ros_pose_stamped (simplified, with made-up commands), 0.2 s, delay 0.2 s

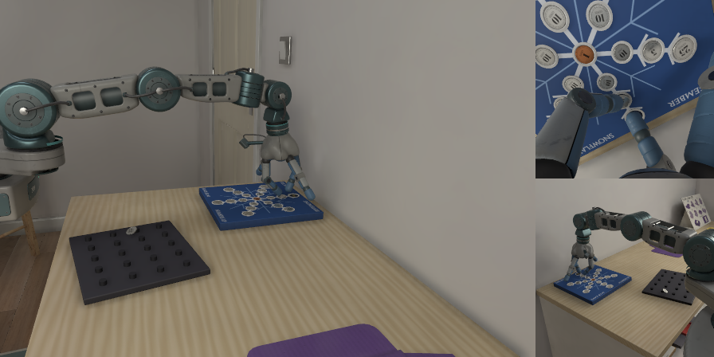R 791 -108 46, 16 2 -99, 97 17 16, 13, tips 0 -16 158, 124 0 138, 0 16 158, -124 0 138. Base. Camera 321 -1077 403, 38 88 -29, 92 -39 3
pose: {position: {x: 0.7914, y: -0.1081, z: 0.0461}, orientation: {x: 0.642, y: 0.762, z: 0.060, w: 0.053}}
gripper: {position: 0.0126}
thumb: {thumb_x: 0.0000, thumb_y: -0.0160, thumb_z: 0.1575}
index: {index_x: 0.1239, index_y: 0.0000, index_z: 0.1383}
middle: {middle_x: 0.0000, middle_y: 0.0156, middle_z: 0.1575}
ring: {ring_x: -0.1241, ring_y: 0.0000, ring_z: 0.1380}
base: {forward: 0.0000, left: 0.0000, turn_left: 0.000}

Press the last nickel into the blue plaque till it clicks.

pose: {position: {x: 0.7971, y: -0.1065, z: 0.0342}, orientation: {x: 0.641, y: 0.762, z: 0.069, w: 0.063}}
gripper: {position: 0.0123}
thumb: {thumb_x: 0.0000, thumb_y: -0.0162, thumb_z: 0.1578}
index: {index_x: 0.1241, index_y: 0.0000, index_z: 0.1382}
middle: {middle_x: 0.0000, middle_y: 0.0156, middle_z: 0.1578}
ring: {ring_x: -0.1234, ring_y: 0.0000, ring_z: 0.1387}
base: {forward: 0.0001, left: -0.0001, turn_left: 0.000}
